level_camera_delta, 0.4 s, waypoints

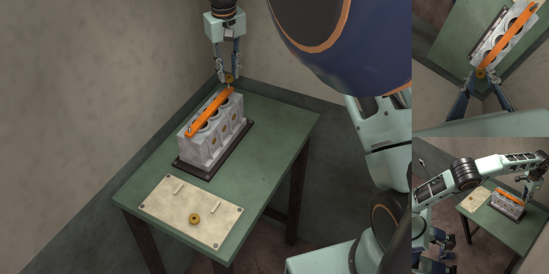R -1 642 886, 0 100 0, -94 0 -35, 28. Base. Camera 1643, -7 71 70, 99 10 0

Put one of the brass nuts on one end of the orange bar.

R499506499500500500487 B500500500
